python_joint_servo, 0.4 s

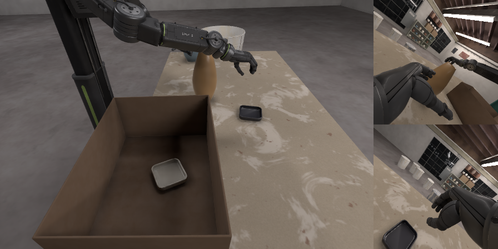R joints 59 36 -75 59 31 -20 50, 722 -245 224, 36 11 -93, 93 7 37, 23, tips 13 22 104, 17 57 106, 3 57 106, -11 58 102, -23 59 92. L joints 8 44 -46 95 -18 26 138, 421 73 216, -11 -99 -9, -99 11 1, 81, tips 13 10 103, 18 -89 104, 3 -89 105, -11 -90 102, -24 -88 86. Torso joints 854. Camera 543 -1051 572, -8 78 -62, 100 7 -4
right.servo_j([1.027, 0.621, -1.312, 1.032, 0.541, -0.347, 0.873])
right.gripper.move(0.023)
right.move_thumb(0.013, 0.022, 0.104)
right.move_index(0.017, 0.057, 0.106)
right.move_middle(0.003, 0.057, 0.106)
right.move_ring(-0.011, 0.058, 0.102)
right.move_little(-0.023, 0.059, 0.092)
left.servo_j([0.133, 0.770, -0.809, 1.661, -0.314, 0.446, 2.417])
left.gripper.move(0.081)
left.move_thumb(0.013, 0.010, 0.103)
left.move_index(0.018, -0.089, 0.104)
left.move_middle(0.003, -0.089, 0.105)
left.move_ring(-0.011, -0.090, 0.102)
left.move_little(-0.024, -0.088, 0.086)
torso.move(0.854)

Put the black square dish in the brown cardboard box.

right.servo_j([1.022, 0.615, -1.309, 1.021, 0.538, -0.340, 0.871])
right.move_little(-0.024, 0.059, 0.092)
left.servo_j([0.163, 0.860, -0.820, 1.814, -0.301, 0.350, 2.489])
torso.move(0.812)
